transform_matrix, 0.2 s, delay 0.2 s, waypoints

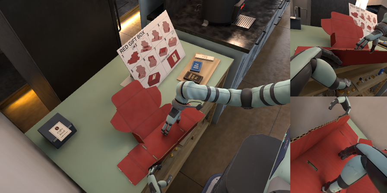R 472 -16 14, 1 2 -100, 15 99 2, 76, tips 13 -3 103, 17 86 105, 4 85 105. L 383 183 31, -8 -85 -52, -99 12 -4, 40, tips 13 -13 105, 18 -66 105, 3 -66 105. Base. Camera 237 406 853, 42 -47 -78, -80 -60 -7
right matrix: -0.989 0.149 0.010 0.472 0.150 0.989 0.018 -0.016 -0.007 0.020 -1.000 0.014; gripper: 0.076; thumb: 0.013 -0.003 0.103; index: 0.017 0.086 0.105; middle: 0.004 0.085 0.105
left matrix: -0.099 -0.992 -0.083 0.383 -0.516 0.123 -0.847 0.183 0.851 -0.041 -0.524 0.031; gripper: 0.040; thumb: 0.013 -0.013 0.105; index: 0.018 -0.066 0.105; middle: 0.003 -0.066 0.105
base: 0.000 0.000 0.000

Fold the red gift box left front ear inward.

right matrix: -0.989 0.146 0.000 0.471 0.146 0.989 -0.002 -0.019 0.000 -0.002 -1.000 0.004; gripper: 0.061; index: 0.017 0.085 0.104; middle: 0.004 0.073 0.107
left matrix: -0.165 -0.985 -0.053 0.387 -0.748 0.160 -0.644 0.208 0.643 -0.066 -0.763 0.023; gripper: 0.041; index: 0.018 -0.065 0.105
base: 0.000 -0.001 0.000
